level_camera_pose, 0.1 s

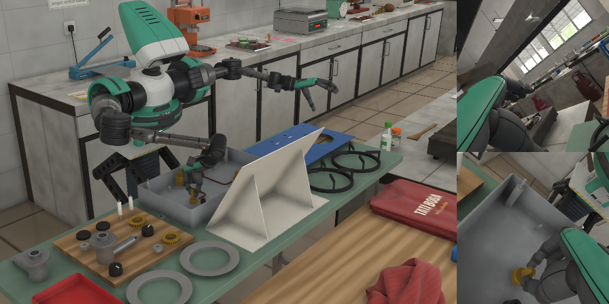R -122 821 1555, 0 100 0, -74 0 68, 3, tips 16 34 124, 16 59 125, 7 45 63, -10 43 56, -22 42 50. L 390 649 2036, 68 71 -19, -68 71 18, 96, tips 15 12 123, 21 -106 124, 4 -106 125, -13 -107 122, -28 -104 102. Base. Camera 872, 0 40 92, 100 0 0
R469705639500600500426500568003t500500500i500500500m500500500r500500500l500500500 L597662759568571481432571518096t500500500i500500500m500500500r500500500l500500500 B500500500

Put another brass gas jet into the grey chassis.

R469706639499600500426499568000t501514495i502487495l501500500
